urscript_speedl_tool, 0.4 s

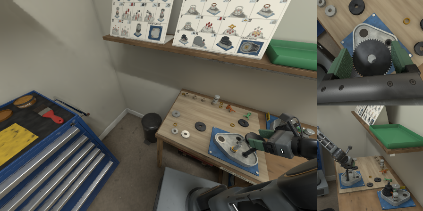R 430 428 215, -36 71 61, 86 0 51, 75. Base. Camera 1408, 0 72 69, 100 0 0

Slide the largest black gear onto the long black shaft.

speedl(in_tool([-0.037, -0.007, -0.020, 0.00, 0.00, 0.00]), a=5)
rq_move(77)
set_base([0.000, 0.000, 0.000])
